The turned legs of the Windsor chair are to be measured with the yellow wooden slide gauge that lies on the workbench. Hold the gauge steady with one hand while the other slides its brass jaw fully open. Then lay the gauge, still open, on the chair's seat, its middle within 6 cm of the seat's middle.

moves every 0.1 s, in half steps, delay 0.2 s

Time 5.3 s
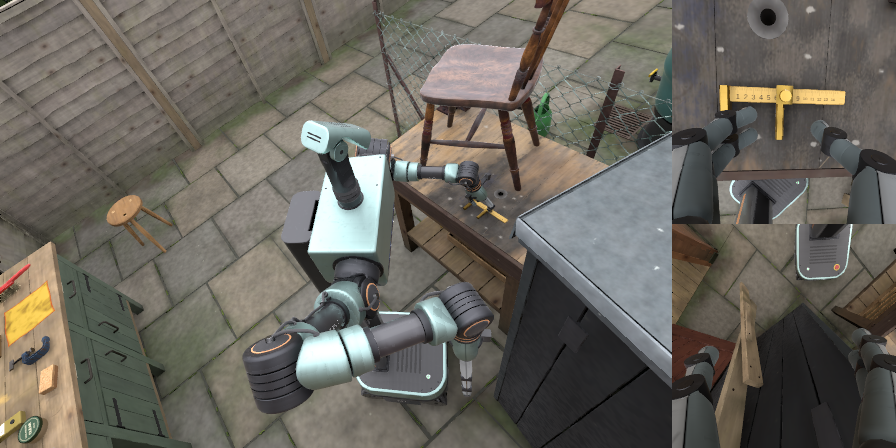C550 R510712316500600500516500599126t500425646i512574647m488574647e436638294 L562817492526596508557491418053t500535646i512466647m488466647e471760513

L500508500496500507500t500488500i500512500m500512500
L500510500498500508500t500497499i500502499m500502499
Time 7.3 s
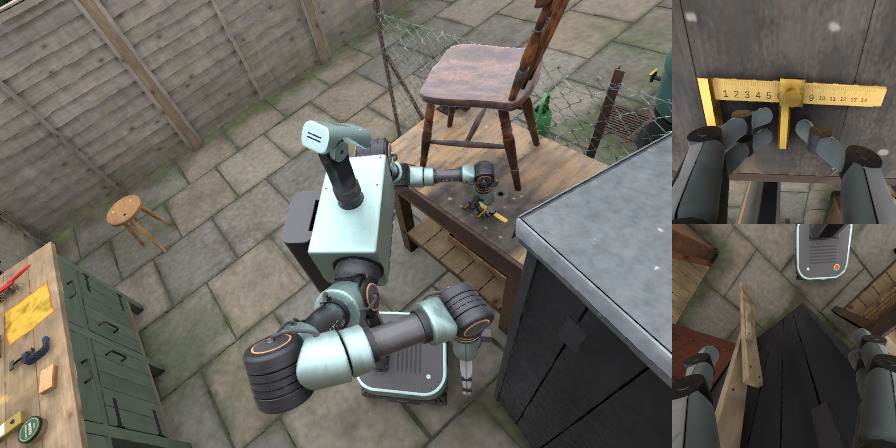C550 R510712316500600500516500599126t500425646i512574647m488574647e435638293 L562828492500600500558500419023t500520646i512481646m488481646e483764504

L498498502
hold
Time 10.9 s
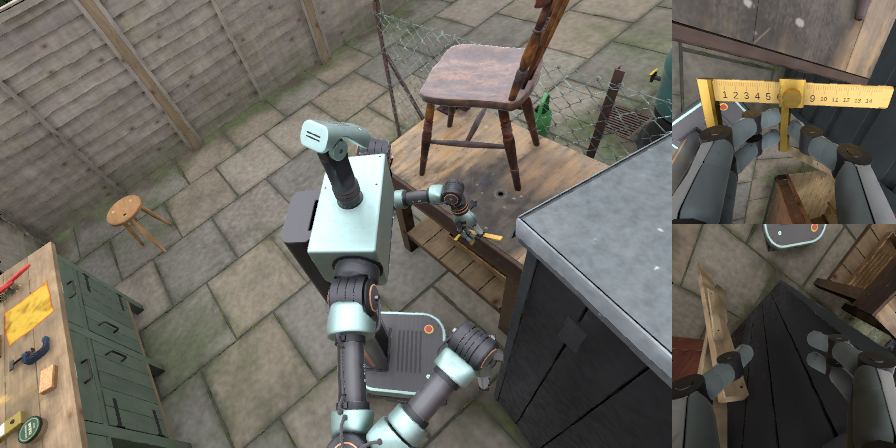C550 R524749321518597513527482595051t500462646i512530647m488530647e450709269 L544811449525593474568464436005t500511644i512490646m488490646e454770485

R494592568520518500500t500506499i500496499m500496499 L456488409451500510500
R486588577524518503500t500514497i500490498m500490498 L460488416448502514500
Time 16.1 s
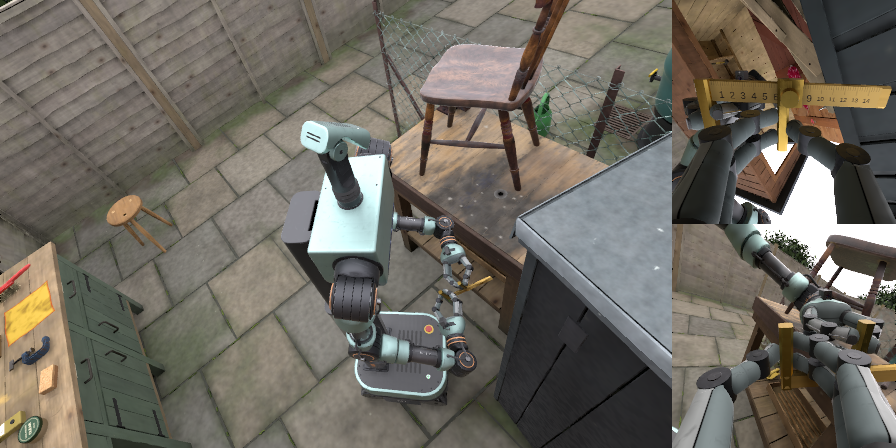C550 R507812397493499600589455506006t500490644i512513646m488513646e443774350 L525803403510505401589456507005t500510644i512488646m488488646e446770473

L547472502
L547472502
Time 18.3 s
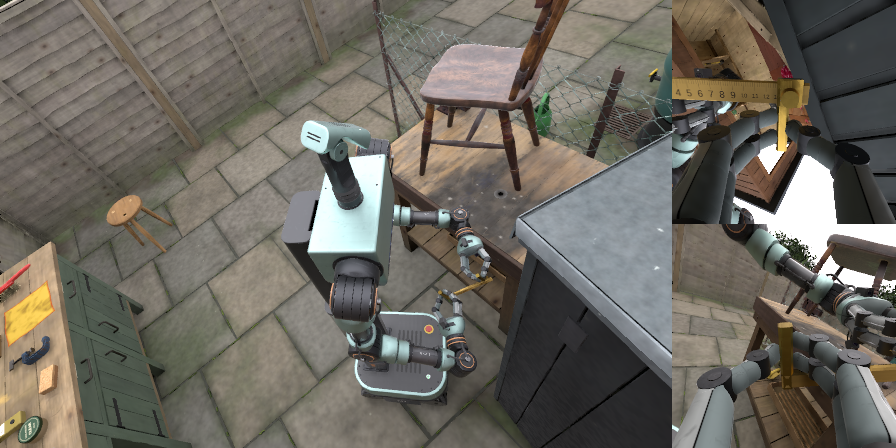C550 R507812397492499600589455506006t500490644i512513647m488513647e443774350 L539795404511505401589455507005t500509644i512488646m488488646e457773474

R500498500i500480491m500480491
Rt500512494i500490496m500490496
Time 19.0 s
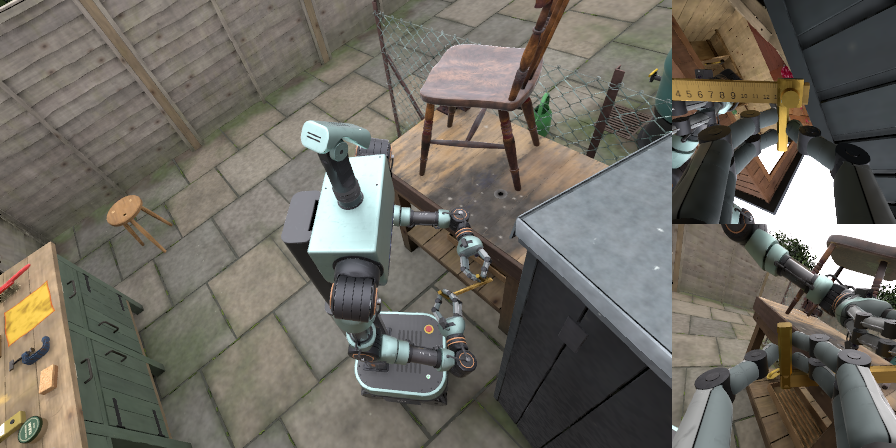C550 R507811397492499600589455506010t500487644i512514648m488514647e443774349 L539796404511505401589455507005t500510644i512488646m488488646e457773474

R502500431t500485501i500512500m500512500 L503488513511504496500
R503500427i500510500 L507476526524510491500
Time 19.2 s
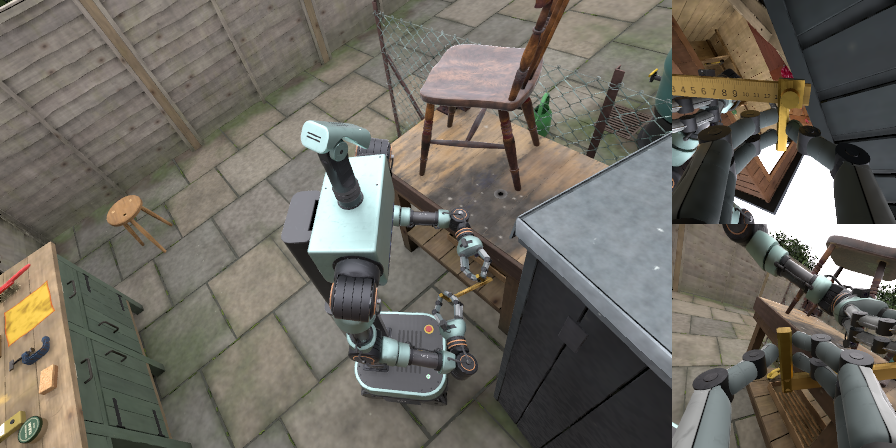C550 R508811394492499600589455507013t500486644i512516647m488516647e443774347 L539796404511505401589455507005t500509644i512488646m488488646e457773474

R504500433t500492501 L511466537533514487500
R501498449 L515460546540516484500
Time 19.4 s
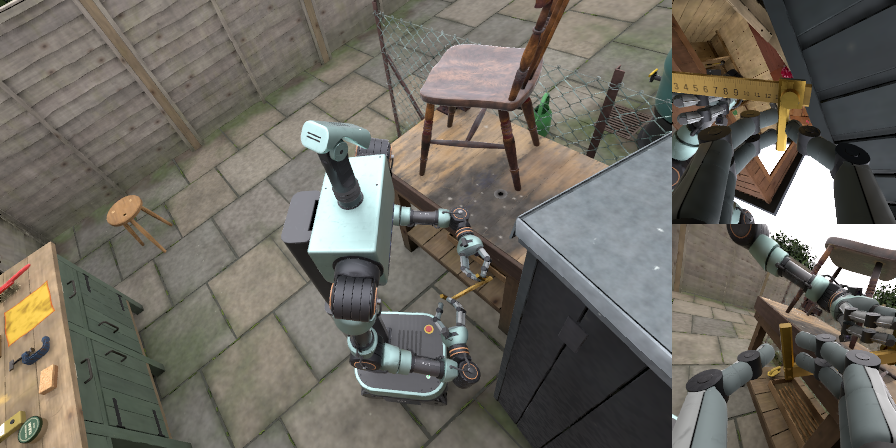C550 R508811387492499600589455507025t500479644i512521647m488521646e444774342 L540795405510508401589454505005t500509644i512488646m488487647e457773476

R499498465 L517452557549516482500
R500498480 L517448563553512481500
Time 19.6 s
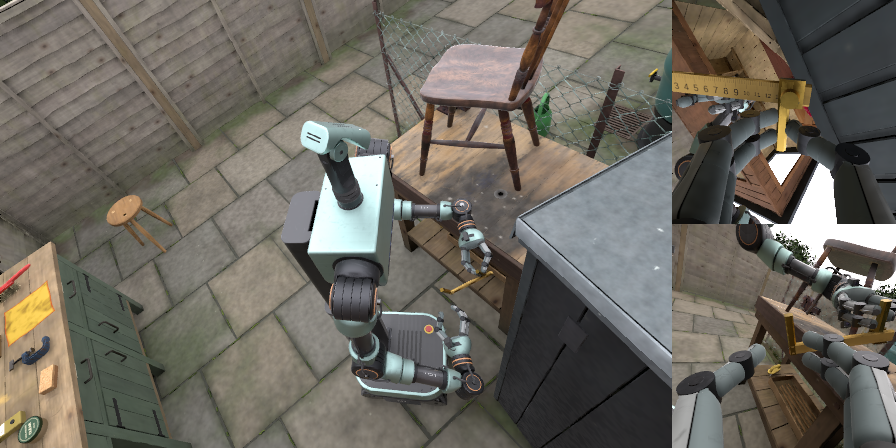C550 R509812379492499600589455507037t500472645i512527647m488526647e445774336 L541792408506519402587450495005t500509644i512488646m488487647e460773481

R498500489 L517442567553510481500
R496500497 L518440569551506480500
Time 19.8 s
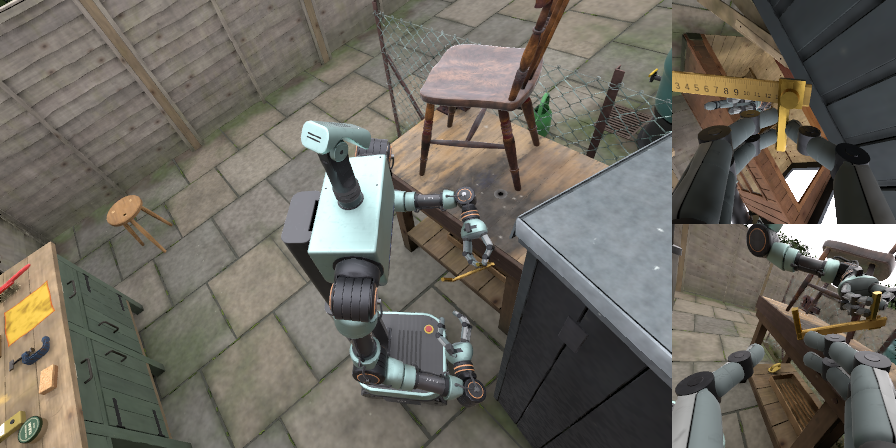C550 R509812375492499600589455507039t500472645i512528647m488527647e446773333 L543788414502536407583447481005t500509644i512488646m488487647e465772488

L519432574552504478500
L519430576550502478500m500522489
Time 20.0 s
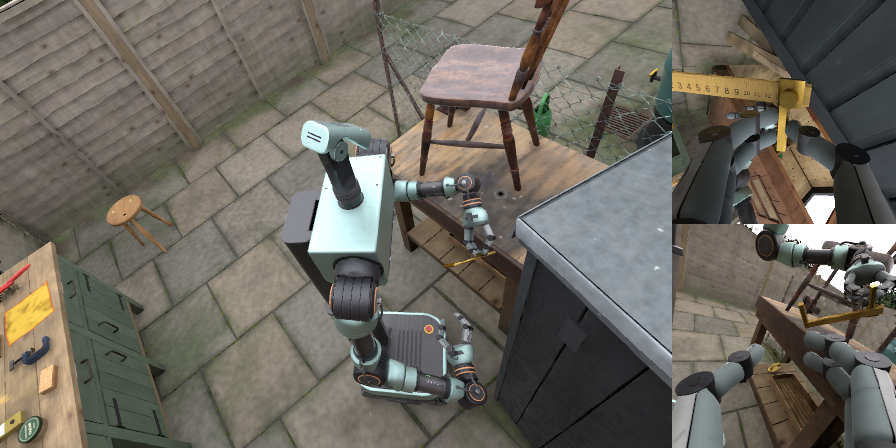C550 R509812374492499600589455507039t500472645i512528647m488527647e446773332 L545783422501553415578446467005t500509644i512488647m488487647e470769496

L520426580549500480500
R498498500 L520424580545500481500
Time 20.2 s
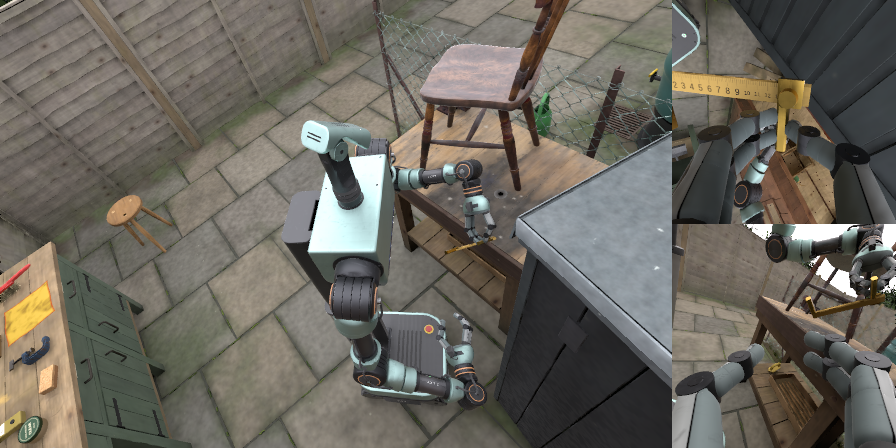C550 R509812374492499600589455507039t500472645i512528647m488527647e446773332 L547776430505569427573448456005t500509644i512487647m488487647e477765504

L518418581543500482500
L516416581540500484500
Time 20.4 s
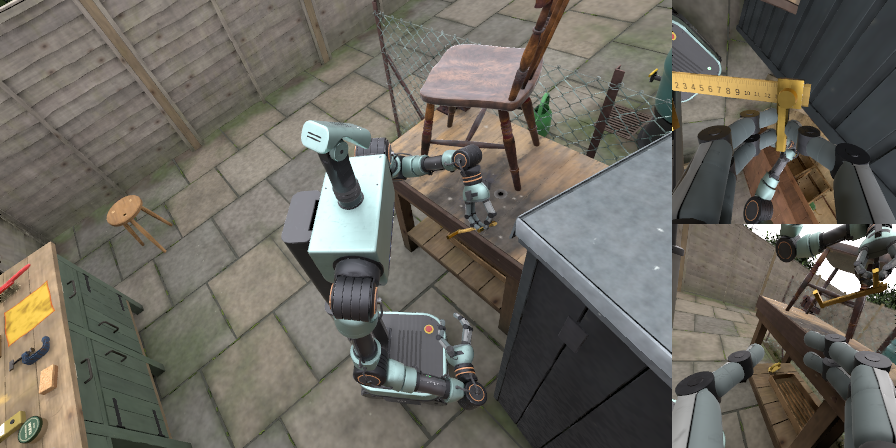C550 R509812374492499600589455507039t500472645i512528647m488527647e446773332 L549769439511580441569451447005t500509643i512487647m488487647e485758513

L511414582540500486500
L509414584537500487500
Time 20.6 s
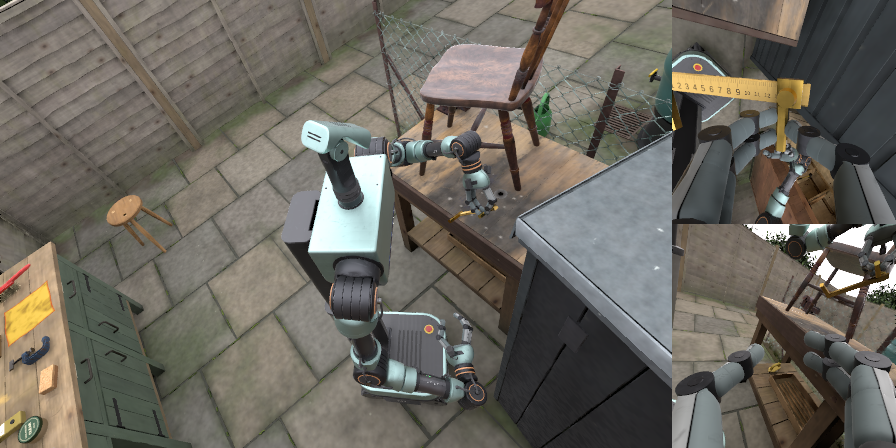C550 R509812374492499600589455507039t500472645i512528647m488527647e446773332 L551763445515586451567454441005t500509643i512487647m488487647e492748522

L505410585535500489500
L501412582533498491500
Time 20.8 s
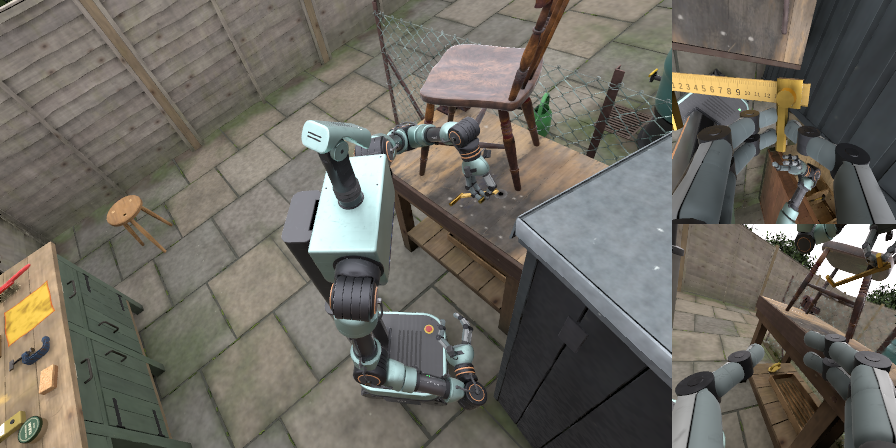C550 R509812374492499600589455507039t500472645i512528647m488527647e446773332 L553752457521592467564462433005t500509643i512487647m488487647e497737529

L498414577530498492500
L497418571528498492500e465364529
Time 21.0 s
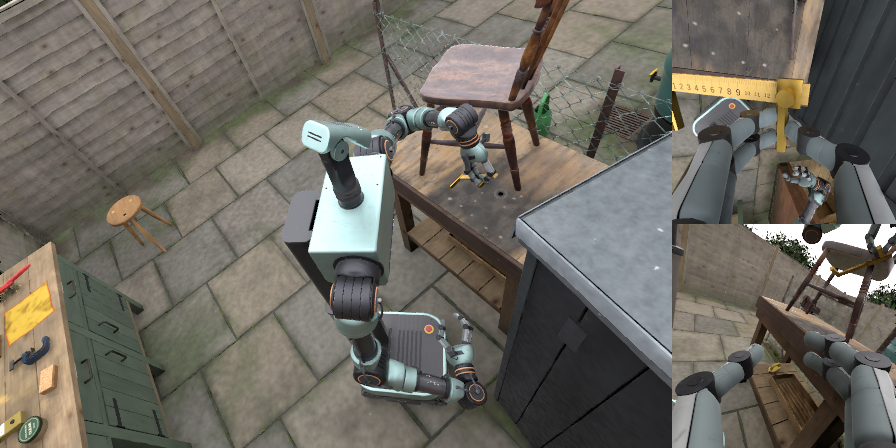C550 R509812374492499600589456507039t500472645i512528647m488527647e446773332 L554743466525595479563468429005t500508643i512487647m488487647e498721536

L497426563524498493500e453356521
L496430558524500495500e461410508
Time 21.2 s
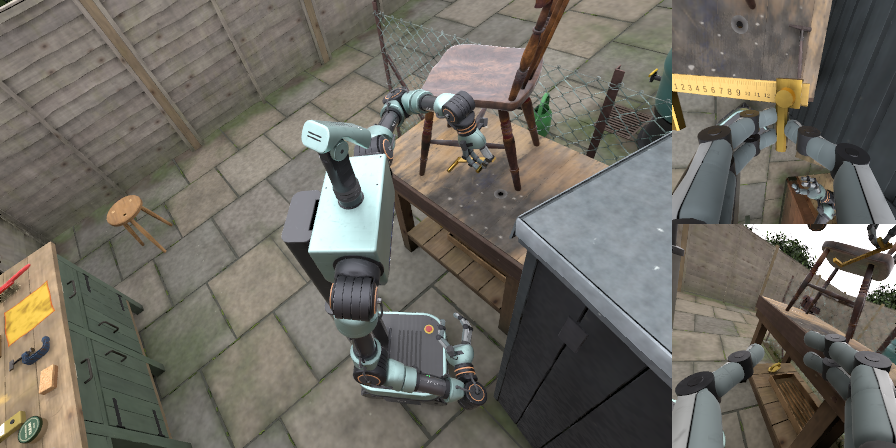C550 R509812374492499600589455507039t500472645i512528647m488527647e446773332 L555734474528596490562474426005t500508643i512487647m488487647e496707541

L495428560521500496500e485470503
L500426569521502498500e494494501
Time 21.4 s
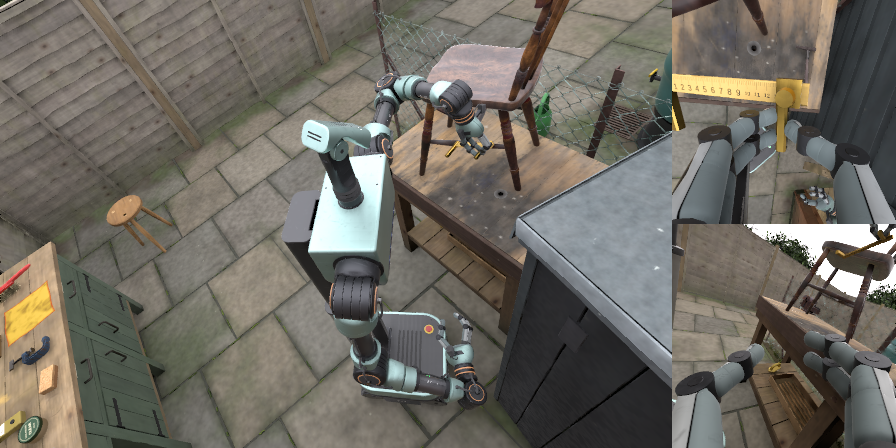C550 R509812374492499600589456507039t500472645i512528647m488527647e446773332 L555726481530595499562479425005t500508643i512487647m488487647e491692543

L503426584522504503500e496500501
L505430593521506508500e471458500
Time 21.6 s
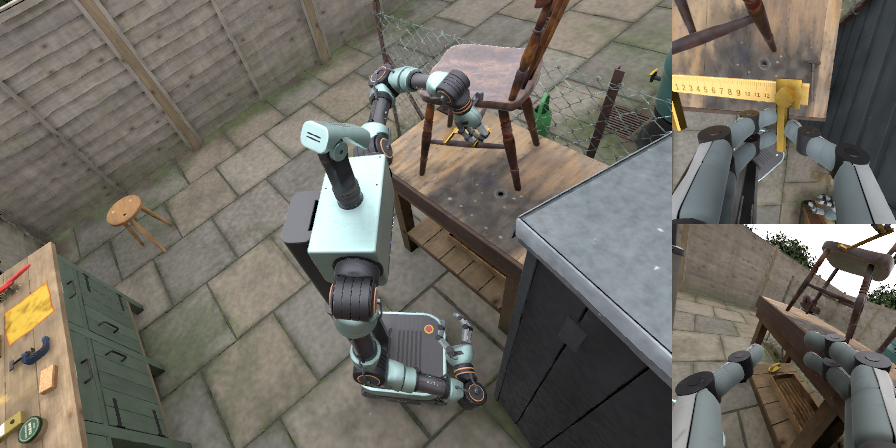C550 R509812374492499600589455507039t500472645i512528647m488527647e446773332 L554718488532595507562484423005t500508643i512487647m488487647e489688543

L512440590516508513500e444404494
L520452590510512519500e446392487
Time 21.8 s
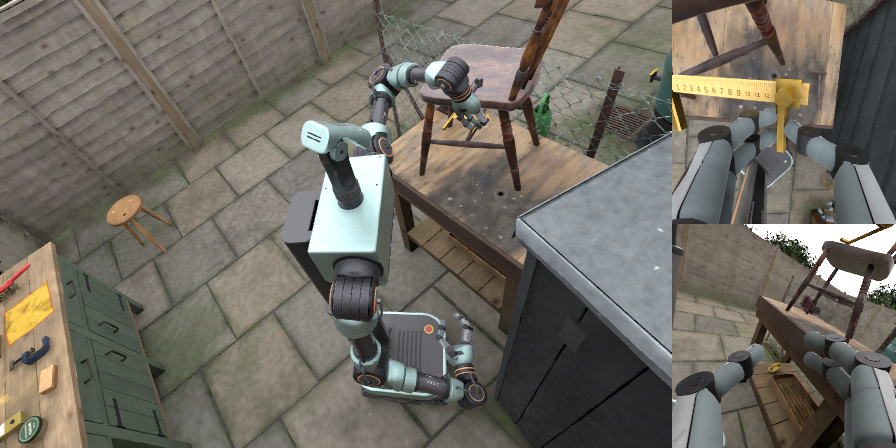C550 R509812374492499600589456507039t500472645i512528647m488527647e446773332 L555711497531594513561491421005t500508643i512487647m488487647e489688543

L525464587504514521500e470412477
L532478589499514522500
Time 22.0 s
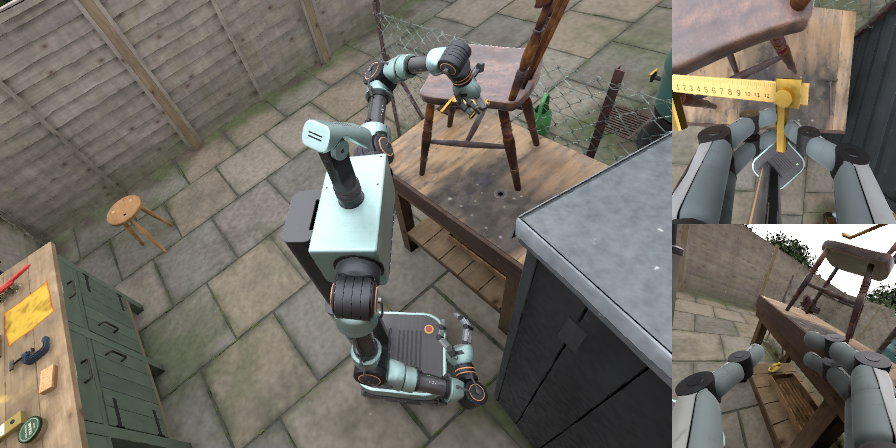C550 R509812374492499600589456507039t500472645i512528647m488527647e446773332 L557705507527595517559498419005t500508643i512487647m488487647e484679543

L536488589495516522500t500478487i500524488m500523489
L534496591494518519500
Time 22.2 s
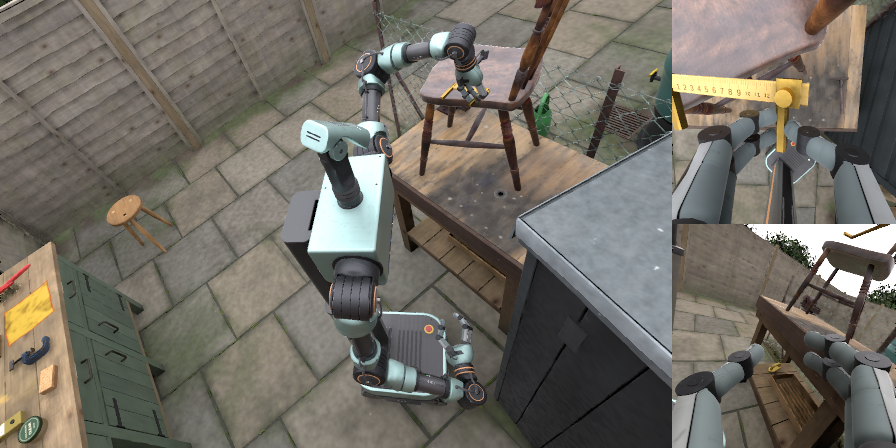C550 R509811374492499600589455507039t500472645i512528647m488527647e446773332 L559701516520596517555503416005t500508643i512487647m488487647e480669541

L530500588492516517500
L525504587491516514500
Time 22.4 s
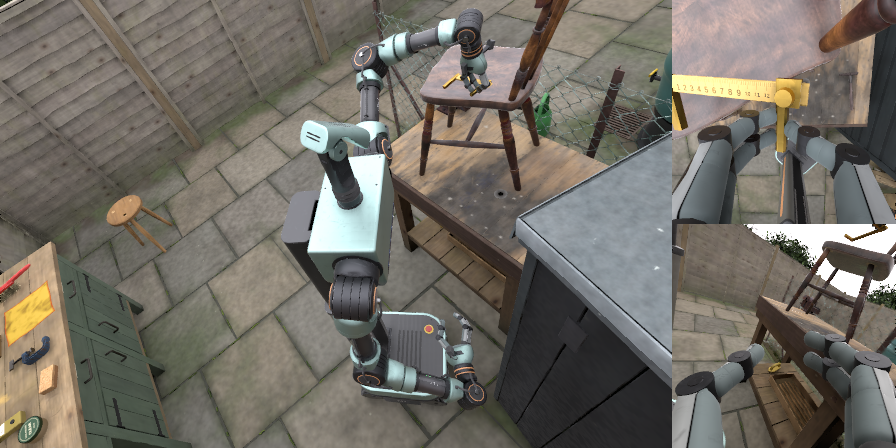C550 R509811374492499600589455507039t500472645i512528647m488527647e446773332 L562700523515598515551506414005t500508643i512487647m488487647e481662538

L521506584491518512500
L522512582490520508500
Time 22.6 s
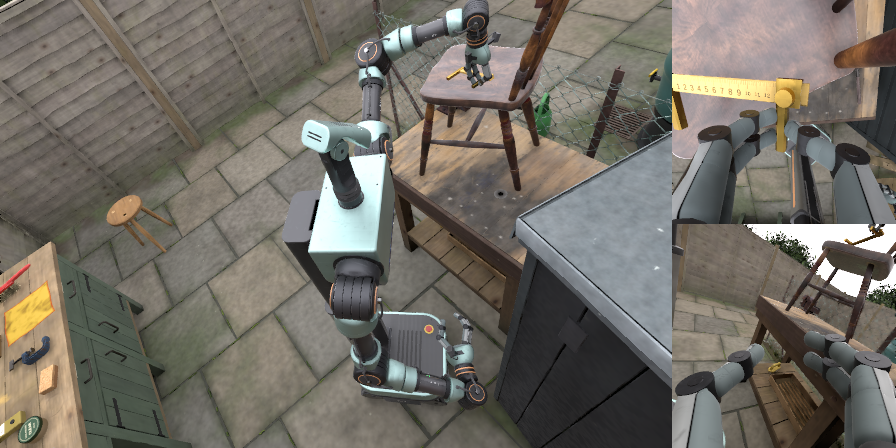C550 R509812374492499600589456507039t500472645i512528647m488527647e446773332 L565700533508599511545506411005t500508643i512487647m488487647e484659536

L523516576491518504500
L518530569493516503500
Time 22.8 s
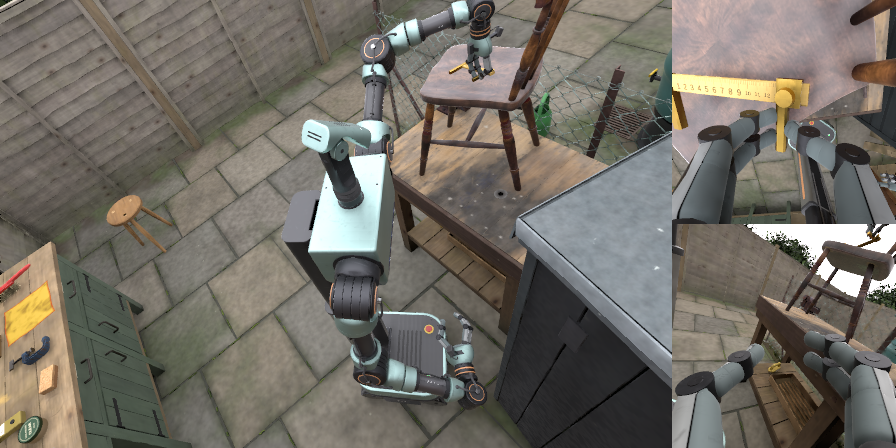C550 R509812374492499600589455507039t500472645i512528647m488527647e446773332 L569702545502600505538504408005t500508643i512487647m488487647e489656534

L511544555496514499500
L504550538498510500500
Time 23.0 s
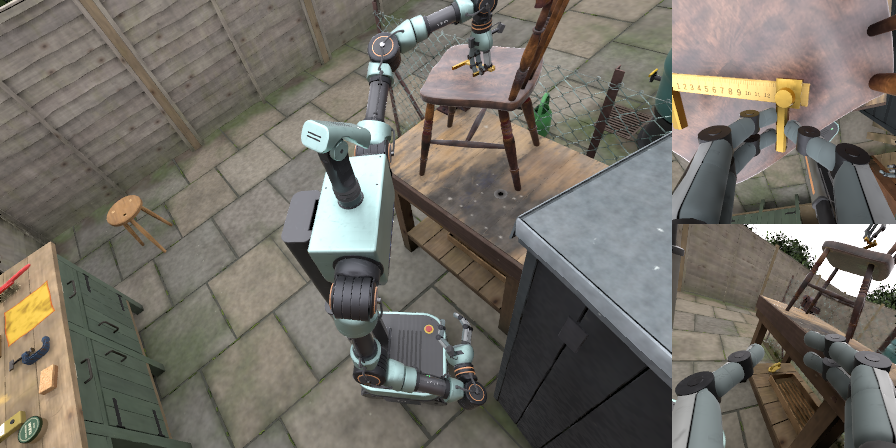C550 R509811374492499600589455507039t500472645i512528647m488527647e446773332 L571703551501600502533502406005t500508643i512487647m488487647e495656532

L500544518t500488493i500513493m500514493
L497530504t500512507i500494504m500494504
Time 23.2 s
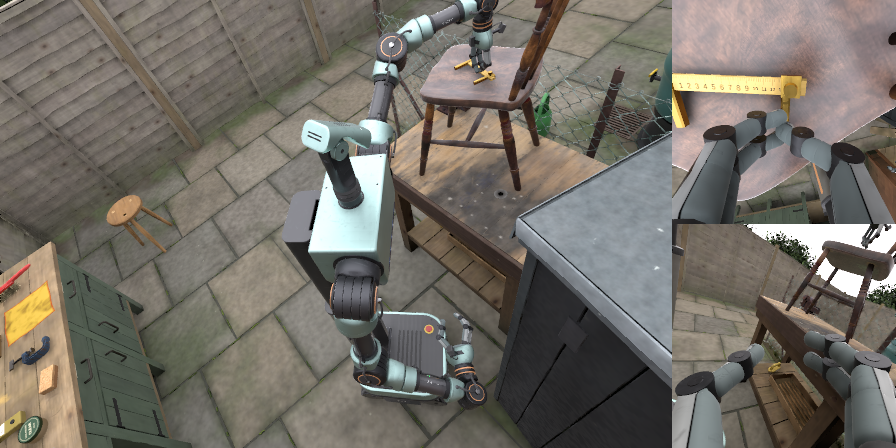C550 R509812374492499600589456507039t500472645i512528647m488527647e446773332 L573709559500600499526499404000t500499638i512497643m488497643e498658532

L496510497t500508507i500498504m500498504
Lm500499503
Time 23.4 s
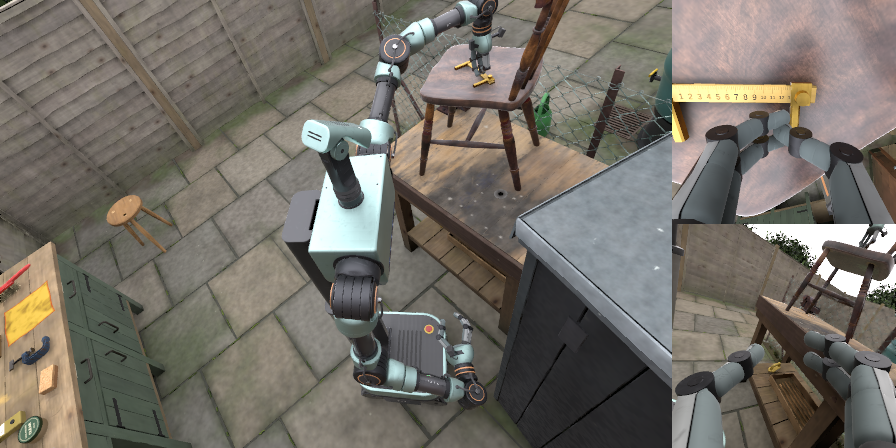C550 R509812374492499600589456507039t500472645i512528647m488527647e446773332 L573714562500600498525498403000t500499638i512497643m488497643e500660532

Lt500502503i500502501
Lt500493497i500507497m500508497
